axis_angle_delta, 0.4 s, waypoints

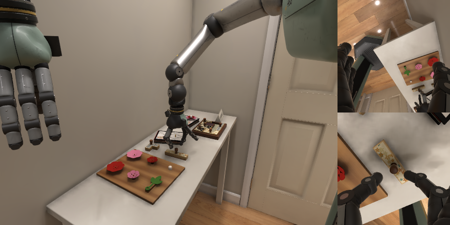R 434 -288 66, 0 -1 -100, -62 -79 1, 34, tips 0 -28 145, 23 102 129, 0 25 147, -23 98 133. L 539 210 352, 0 -1 -100, 77 -64 0, 126, tips 0 76 145, 23 -74 147, 0 -74 147, -23 -74 147. Base. Camera 230 418 462, 31 -90 -32, -95 -32 0

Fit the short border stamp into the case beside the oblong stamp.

right position: 0.0 0.1 -2.3; rotation: 0.22 -0.35 -0.91 0.2; gripper: 1.2; thumb: 0.0 1.0 0.0; index: 0.0 0.0 0.0; middle: 0.0 -1.2 0.0; ring: 0.0 0.5 -0.5
left position: 0.0 0.0 0.0
base: 0.0 0.0 0.0
